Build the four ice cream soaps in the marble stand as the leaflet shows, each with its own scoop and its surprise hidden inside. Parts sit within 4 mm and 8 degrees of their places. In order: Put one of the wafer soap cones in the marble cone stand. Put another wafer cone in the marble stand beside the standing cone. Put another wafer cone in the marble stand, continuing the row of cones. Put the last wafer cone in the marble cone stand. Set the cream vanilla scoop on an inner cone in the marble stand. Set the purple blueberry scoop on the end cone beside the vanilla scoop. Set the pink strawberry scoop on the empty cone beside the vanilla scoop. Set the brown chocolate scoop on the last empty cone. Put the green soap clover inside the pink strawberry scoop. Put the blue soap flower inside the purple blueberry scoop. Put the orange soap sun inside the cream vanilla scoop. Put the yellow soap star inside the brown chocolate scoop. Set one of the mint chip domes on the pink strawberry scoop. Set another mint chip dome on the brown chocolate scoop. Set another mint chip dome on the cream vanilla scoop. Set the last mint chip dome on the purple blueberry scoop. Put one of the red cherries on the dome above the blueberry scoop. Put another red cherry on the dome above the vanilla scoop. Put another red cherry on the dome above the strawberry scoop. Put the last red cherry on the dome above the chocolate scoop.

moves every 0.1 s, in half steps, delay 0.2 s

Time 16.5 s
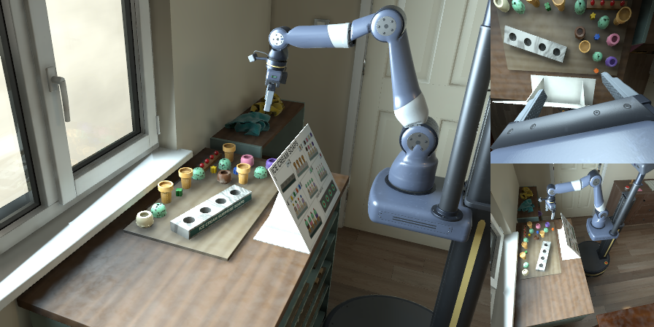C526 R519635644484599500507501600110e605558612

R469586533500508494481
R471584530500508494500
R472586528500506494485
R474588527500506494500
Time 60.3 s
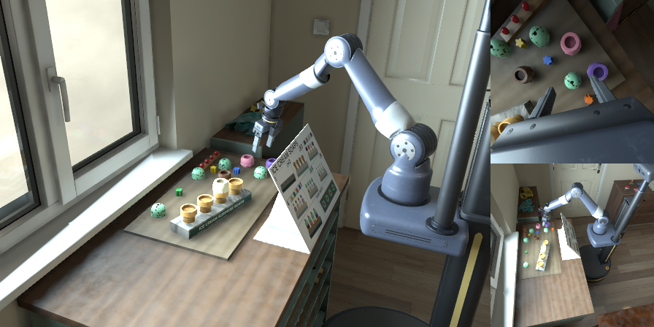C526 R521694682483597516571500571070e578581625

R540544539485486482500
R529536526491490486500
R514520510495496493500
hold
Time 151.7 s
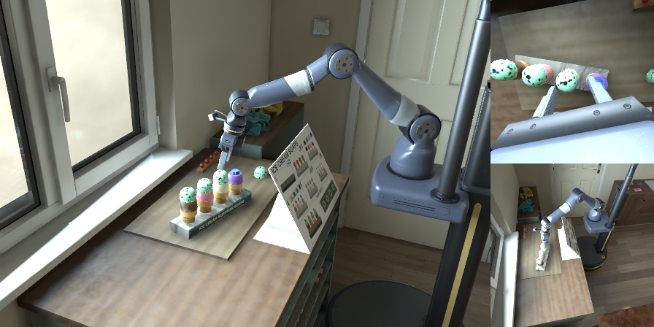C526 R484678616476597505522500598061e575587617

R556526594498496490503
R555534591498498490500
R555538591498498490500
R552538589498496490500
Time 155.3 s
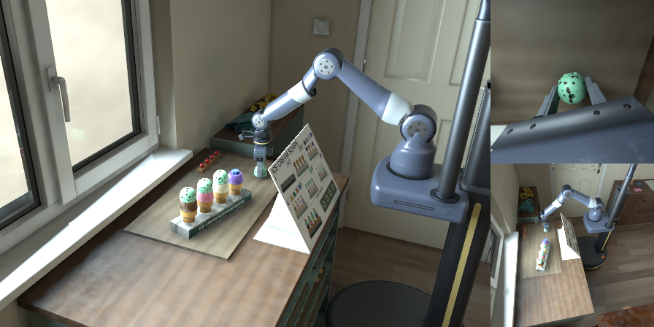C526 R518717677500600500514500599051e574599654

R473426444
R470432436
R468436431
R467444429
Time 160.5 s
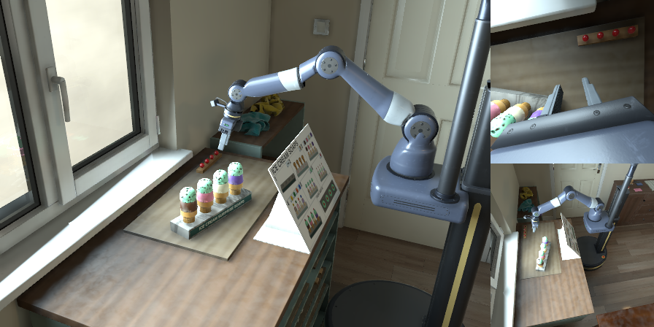C526 R480685667472596508527500596038e572595642

R471538594507508519500
R470540592507508519500
R471542590508508521500
R475544582507508519500
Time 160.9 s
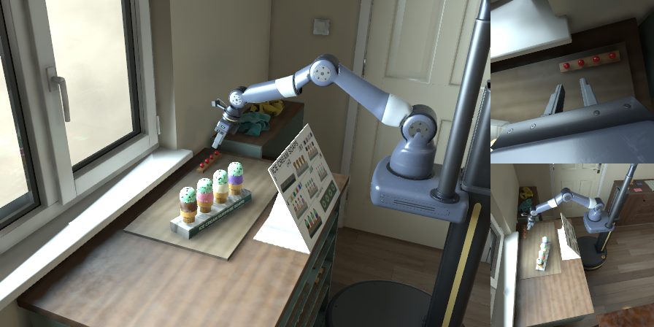C526 R473693688459590514533500594032e570605652

R478544572506508515500
R486538543504504511500
R495528517502502506500
R499512503
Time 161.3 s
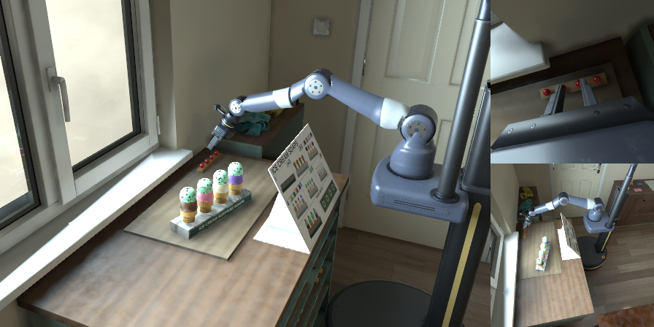C526 R467703707449584521538500592032e568621660

R500504500
hold
hold
hold
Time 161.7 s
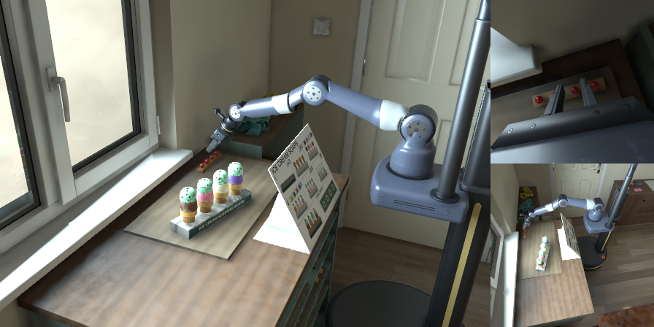C526 R466707709448582522539500592032e567625661

hold
hold
R503498497
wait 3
R503520501
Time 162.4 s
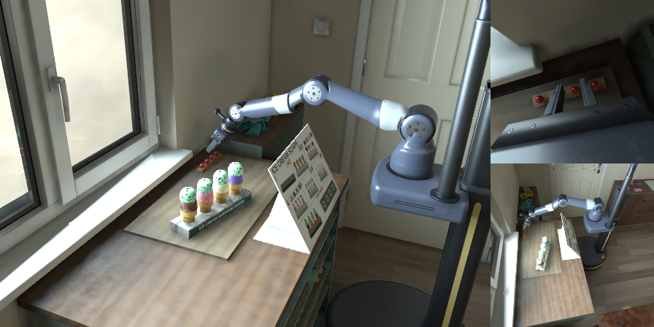C526 R466707709448582523539500592032e567625661

R504540500
R504540500
R502526499501500502500
R502514499
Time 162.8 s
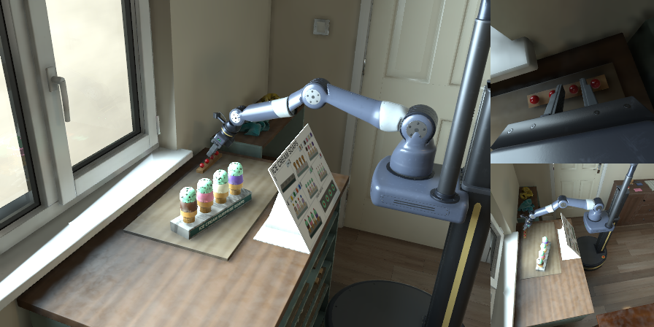C526 R466712709448582522539500592032e567628662

hold
hold
R503496501500500500482
hold
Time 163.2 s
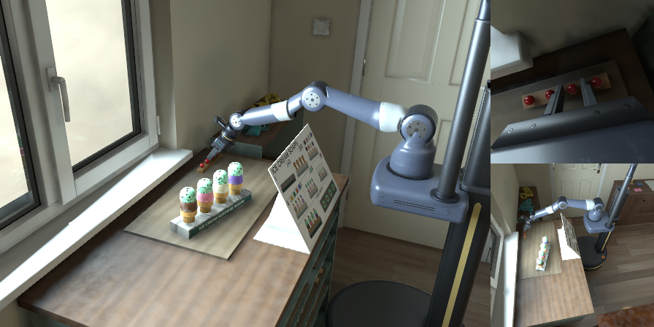C526 R467716709447582523539500592032e566631662

hold
hold
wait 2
R501472497500500500508
R503446490500496500500
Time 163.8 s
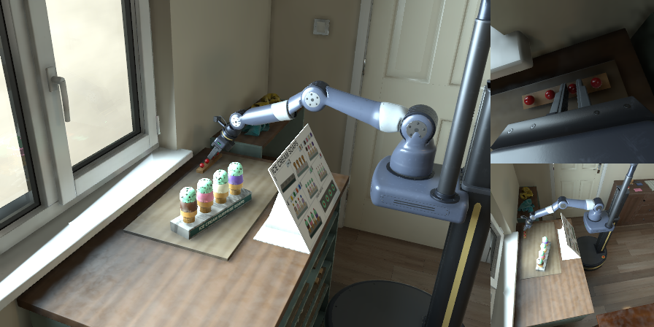C526 R467716709447582523539500592018e566631662

R512428468500490500500
R522426443500486500500
R527426424500484500500
R530438414500482500500
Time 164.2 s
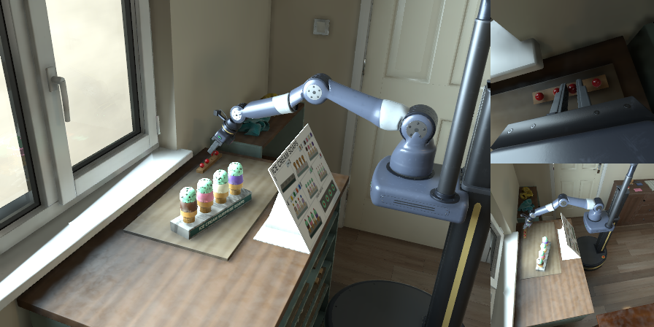C526 R467707706447582521536500593018e568621660

R532446407500480500500
R533454405499478498500
R533458405499478498500
R533460405498480501500
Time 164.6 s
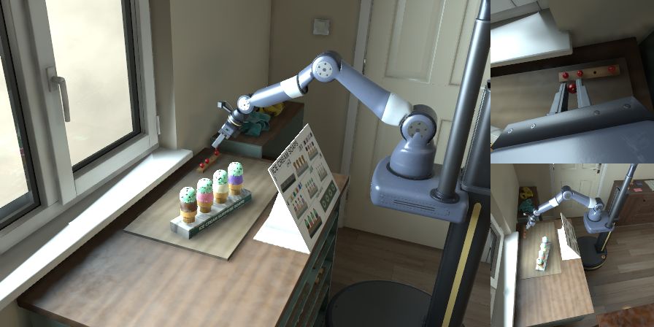C526 R473693688444581514523499597018e573599652

R534462402498480501500
R533464400499480498500
R534468402499480498500
R534470402500478500500
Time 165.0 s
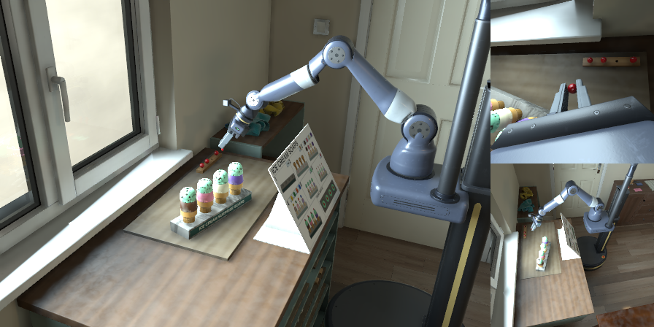C526 R479684666442582505508500600018e579585643

R535470400500478500500
R533472400498480501500
R532480409498482501500
R529486423500484500500
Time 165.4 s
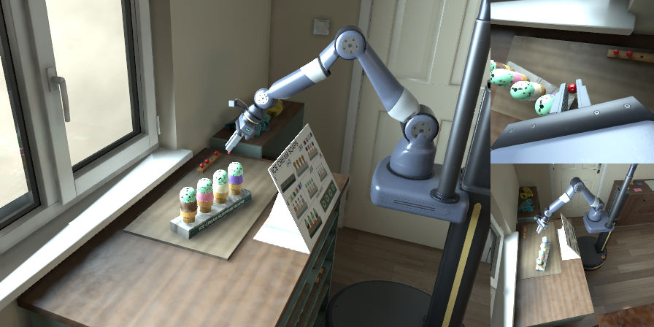C526 R486677644443582496492499600018e586576634

R519500453499488498500
R508510480
R503510497
hold
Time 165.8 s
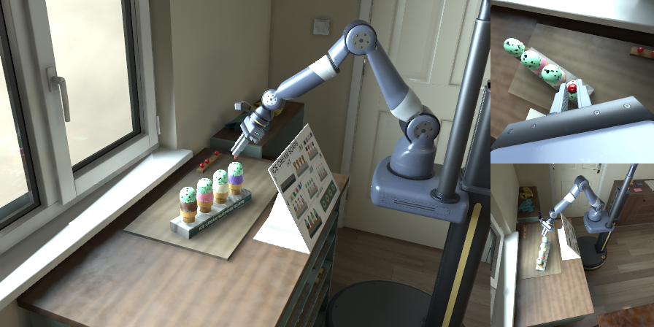C526 R492675627444582489480499598018e590571628

hold
hold
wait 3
R501498502
hold
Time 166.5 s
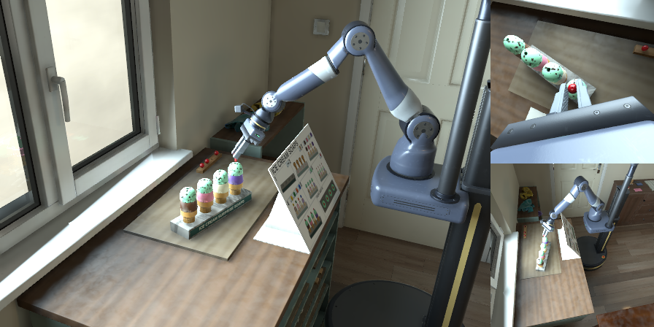C526 R492676627444582488480500598018e589572628

hold
hold
R503502501
R500506500
R500510500
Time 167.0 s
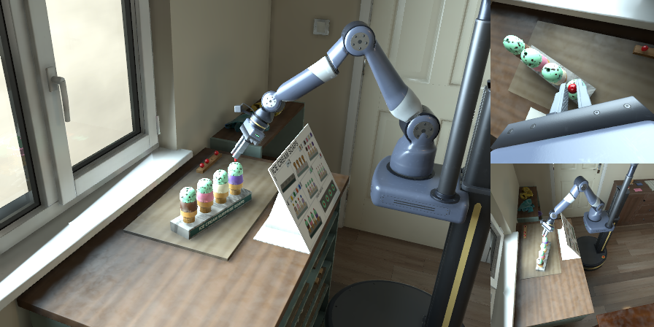C526 R492676627444582488480500598018e589572628

R502512499
R503514501
R503512501
R504508500
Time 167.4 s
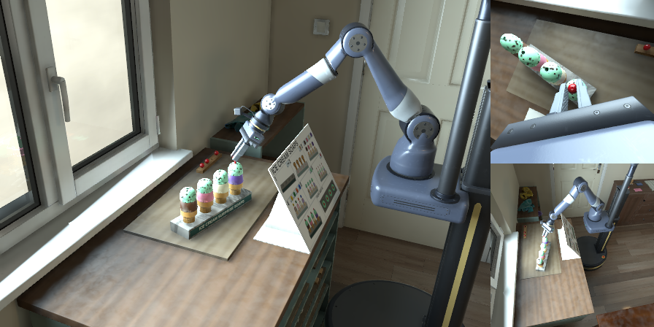C526 R491679627444582488480500598018e588573628

R504504500
hold
hold
hold
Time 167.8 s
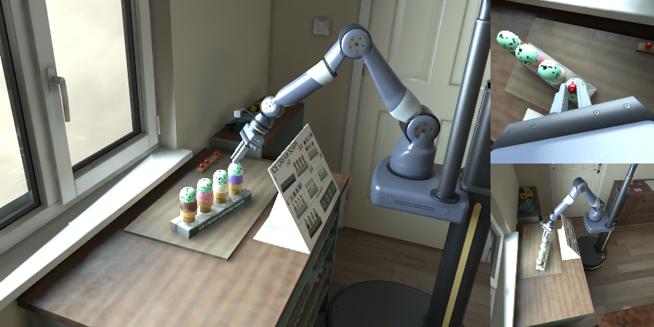C526 R491681627444582488480500598018e587574628

R503498501501500502514
hold
R502498499
hold
hold
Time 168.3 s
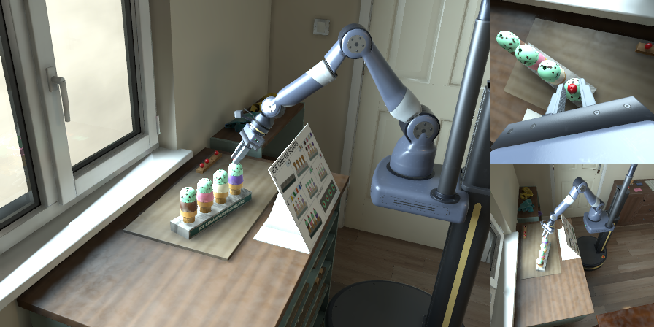C526 R491681627443582489480499598032e587574628

hold
R503472501
R503448503
R500448513500502500500
